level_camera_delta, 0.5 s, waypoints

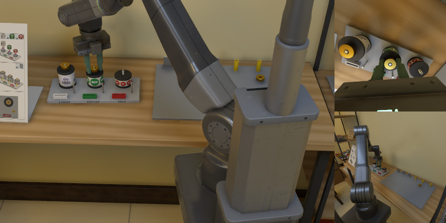R -232 898 1356, 0 100 1, 88 0 48, 29. Base. Camera 975, 1 62 78, 100 -1 0

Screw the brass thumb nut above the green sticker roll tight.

R502500501500640501471 B500500500
